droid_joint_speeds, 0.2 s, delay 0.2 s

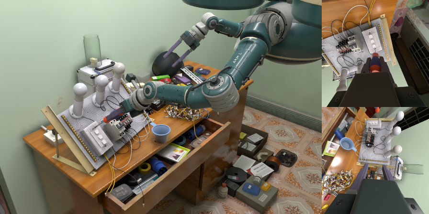R joints 53 8 -57 88 -137 64 128, 439 96 431, 43 57 -69, 75 19 63, 42. L joints -16 61 2 92 -139 30 13, 398 464 339, 75 16 -64, -5 98 18, 25. Torso joints 684. Camera -317 1025 909, 56 -65 -51, -75 -66 0

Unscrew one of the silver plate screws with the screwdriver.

[0.00, 0.00, 0.00, 0.00, 0.00, 0.00, 0.00, 0.47, 0.37, 0.48, -0.84, -0.05, -0.38, -0.34, -1.26, 1.00, 0.000]
